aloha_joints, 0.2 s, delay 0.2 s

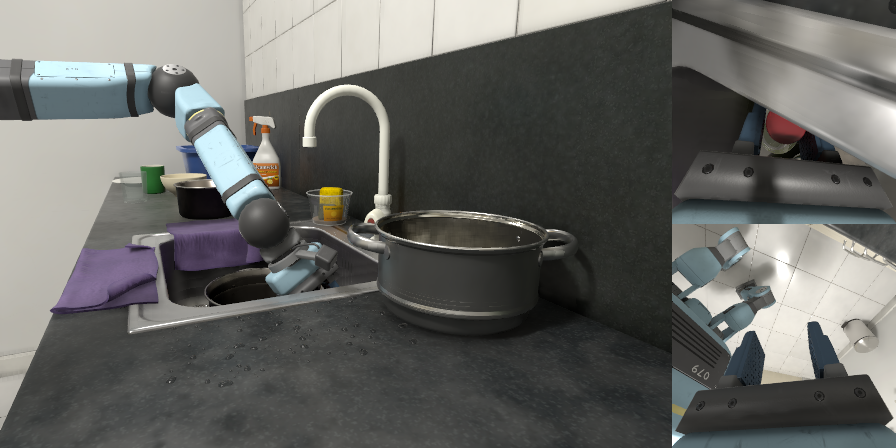R joints 129 14 -98 102 -53 86 8, 432 25 512, 0 0 -100, 97 -24 0, 50. L joints 96 51 -127 87 55 -44 -161, 713 467 108, 53 20 -82, -51 -70 -50, 38. Torso joints 270. Camera 953 -129 395, -35 91 -22, 93 36 0
[1.671, 0.892, -2.215, 1.523, 0.951, -0.763, -2.809, 0.40, 2.252, 0.252, -1.702, 1.782, -0.918, 1.493, 0.133, 0.53, 0.270]

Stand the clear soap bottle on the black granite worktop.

[1.706, 0.994, -2.182, 1.607, 0.799, -0.701, -2.684, 0.34, 2.255, 0.253, -1.699, 1.778, -0.914, 1.498, 0.130, 0.53, 0.266]
